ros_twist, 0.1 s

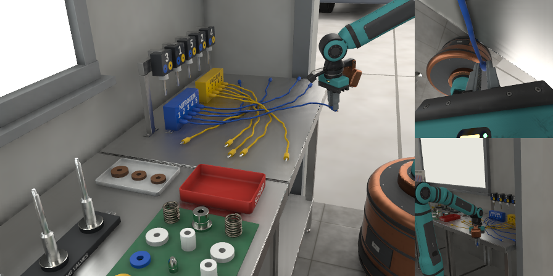R 436 159 782, -7 -10 -99, 84 -55 0, 12. Camera 91 1572 1349, 49 -76 -44, -85 -52 -6

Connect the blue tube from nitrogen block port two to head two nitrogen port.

twist: {linear: {x: 0.004, y: 0.009, z: 0.094}, angular: {x: -0.01, y: 0.02, z: 0.04}}
gripper: {position: 0.000}
